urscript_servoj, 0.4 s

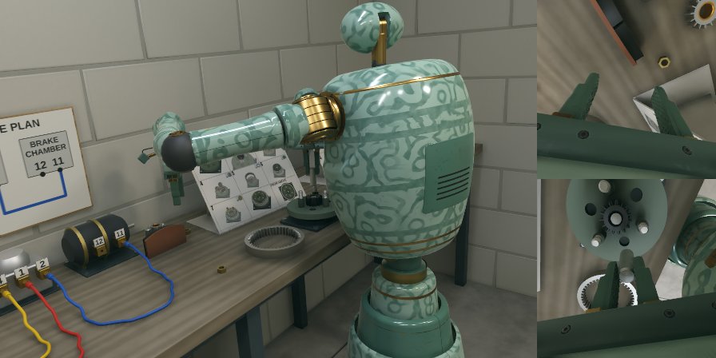R joints 92 -2 -84 112 -136 121 118, 298 72 179, 1 -1 -100, -73 -68 0, 19. L joints 72 76 -62 99 121 -113 -62, 453 461 154, 1 0 -100, 86 -51 1, 66. Torso joints 303. Base. Camera -778 899 557, 82 -50 -28, -54 -83 -9
servoj([1.6096, -0.0360, -1.4742, 1.9497, -2.3686, 2.1198, 2.0658]) # right
rq_move(211) # right
servoj([1.2611, 1.3195, -1.0835, 1.7225, 2.1094, -1.9732, -1.0826]) # left
rq_move(102) # left
set_torso([0.303])
set_base([0.000, 0.000, 0.0000])

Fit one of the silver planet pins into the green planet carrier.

servoj([1.5917, -0.0478, -1.4970, 1.9351, -2.3767, 2.0847, 2.0292]) # right
rq_move(255) # right
servoj([1.2605, 1.3211, -1.0829, 1.7236, 2.1102, -1.9720, -1.0836]) # left
